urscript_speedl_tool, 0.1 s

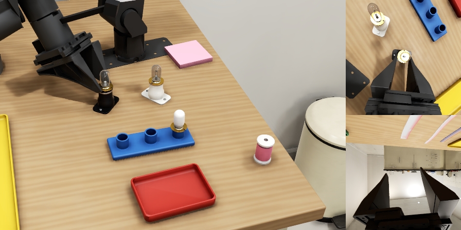R -509 443 445, 40 55 -74, 81 17 56, 75. L -110 526 740, 45 85 -26, -45 -4 -89, 27. Camera 572, 2 63 78, 100 -3 0

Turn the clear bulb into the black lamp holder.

speedl(in_tool([0.000, 0.000, 0.000, 0.00, 0.00, 0.00]), a=5) # right
rq_move(0) # right
speedl(in_tool([-0.013, 0.000, 0.016, -0.07, -0.03, 0.07]), a=5) # left
rq_move(166) # left
